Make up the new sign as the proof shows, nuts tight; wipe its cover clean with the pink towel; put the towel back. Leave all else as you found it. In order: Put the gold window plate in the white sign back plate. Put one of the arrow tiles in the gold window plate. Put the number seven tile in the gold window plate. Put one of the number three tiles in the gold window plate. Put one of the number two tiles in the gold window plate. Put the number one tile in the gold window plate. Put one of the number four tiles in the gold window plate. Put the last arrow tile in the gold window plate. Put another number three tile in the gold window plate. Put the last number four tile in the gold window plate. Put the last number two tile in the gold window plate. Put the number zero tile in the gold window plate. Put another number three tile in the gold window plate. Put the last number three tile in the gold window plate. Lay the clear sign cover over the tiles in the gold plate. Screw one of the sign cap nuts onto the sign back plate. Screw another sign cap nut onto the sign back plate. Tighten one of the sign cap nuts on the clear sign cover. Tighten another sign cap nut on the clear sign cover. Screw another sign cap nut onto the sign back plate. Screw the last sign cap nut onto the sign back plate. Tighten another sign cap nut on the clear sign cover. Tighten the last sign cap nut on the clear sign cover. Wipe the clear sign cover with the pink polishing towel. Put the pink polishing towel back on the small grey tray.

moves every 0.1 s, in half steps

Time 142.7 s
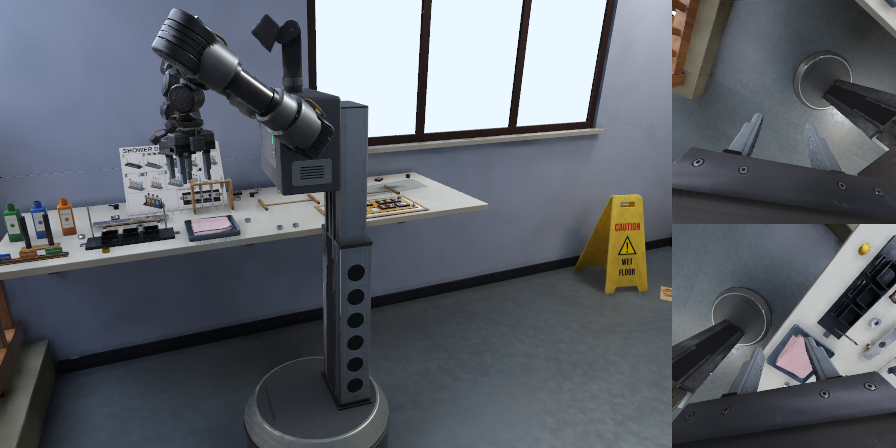C520 R363597639500600500406500534056e357506697 L397580564500600500578500563057e419493508

B578500500
B576500500
B574500500
B572500500
B570500501
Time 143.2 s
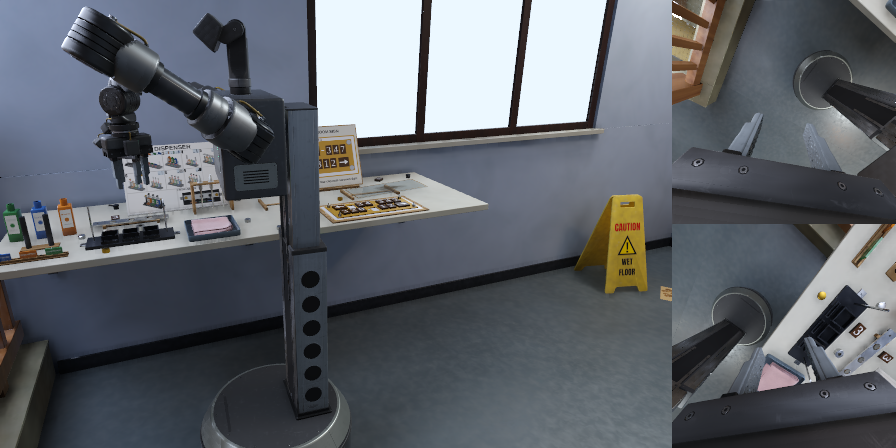C520 R325597627500600500406500534056e319506685 L360580552500600500578500563057e381493496

B566500501
B563500500
B560500500
B556500500
B551500500
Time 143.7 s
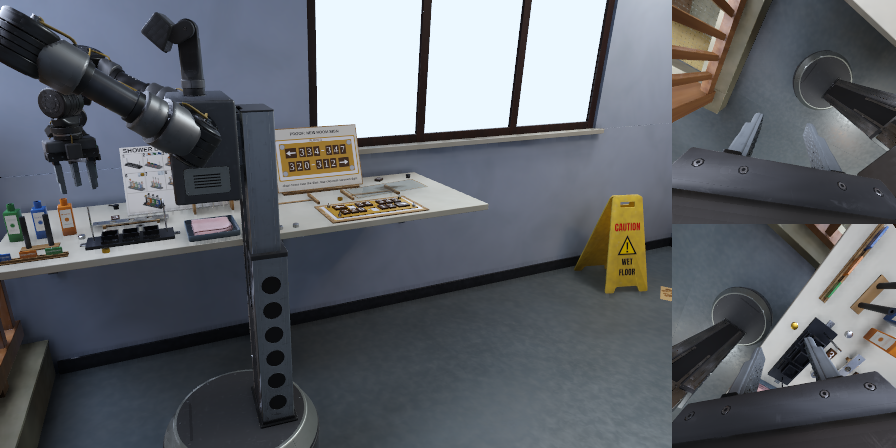C520 R295598618500600500406500534056e289506676 L330580543500600500578500563057e351493487

B547500500
B542500500
B537500500
B532500500
B526500500
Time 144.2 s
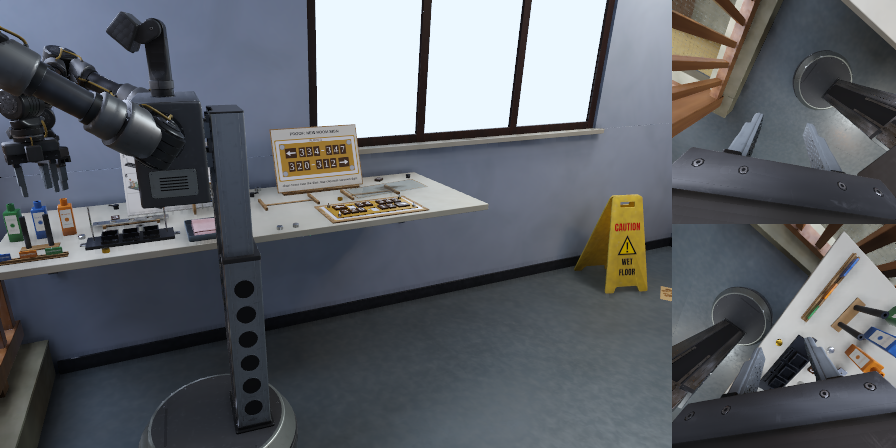C520 R276598612500600500406500534056e268506669 L311580537501600500578500563057e331493481

B520500500
B514500500
B508500500
B503500498
B500500492
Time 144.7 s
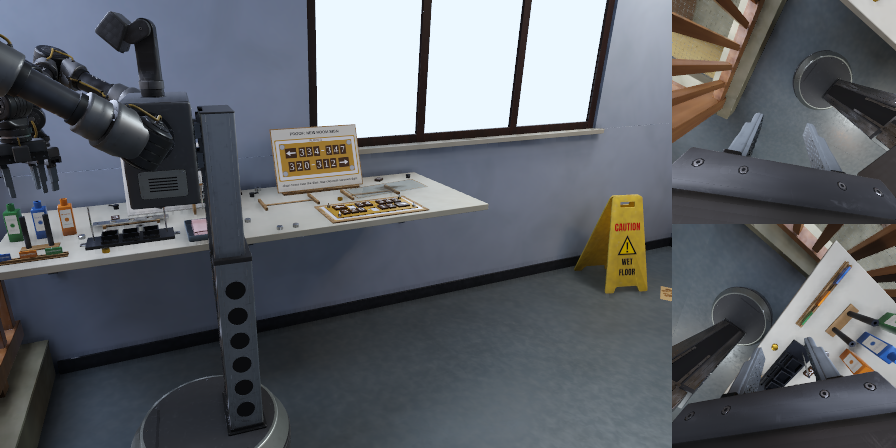C520 R272597611500600500406500534056e262506668 L306580536500600500578500563057e324494479

B499500481
B500500469
R499502504 L499500504 B500500458
B500500448
L499500504 B500500439
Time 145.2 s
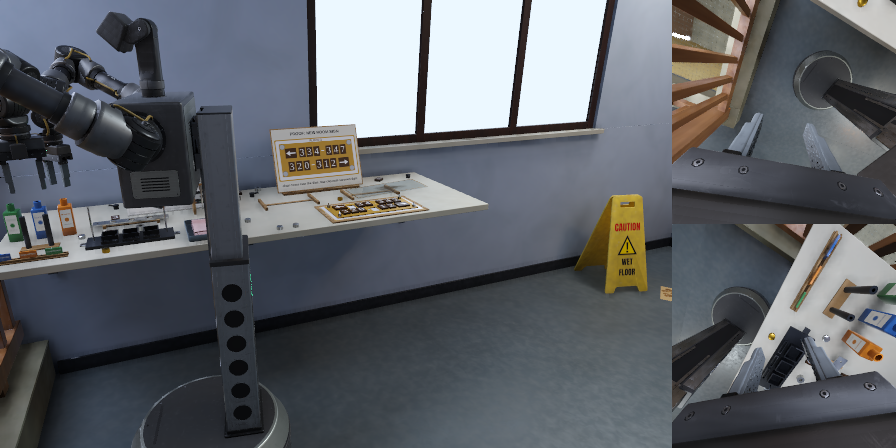C520 R275598626500600500412500547056e272506681 L298580547500600500586500551057e311493486

R502498504 B500500432
R503498502500502500500 B500500427
B500500421
B500500417
L499500502 B500500416
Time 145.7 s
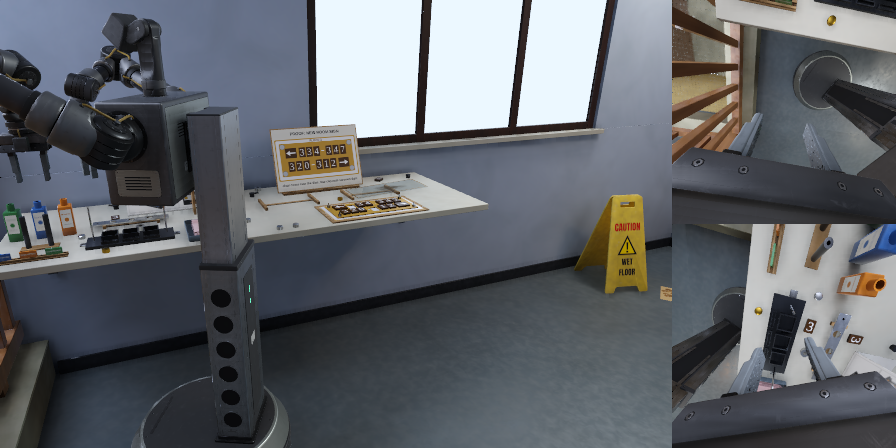C520 R288597654500600500428500570056e298506708 L288580572500600500597500526057e285493509

B500500417
B500500419
B500500423
B500500428
B500500435
